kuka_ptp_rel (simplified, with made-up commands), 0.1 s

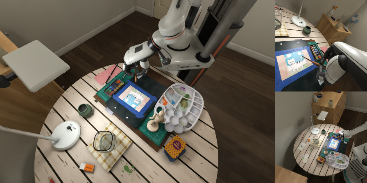R joints -56 -6 142 -69 49 95, 376 262 108, 1 -1 -100, 99 -15 1, 0, tips 24 51 155, 26 77 157, 9 63 91, -15 60 81, -31 58 74. Torso joints 429. Camera 402 651 596, -5 -50 -86, -99 10 0

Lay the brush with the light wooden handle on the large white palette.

PTP_REL {A1 -3.95, A2 -0.12, A3 0.09, A4 0.27, A5 2.00, A6 0.58}
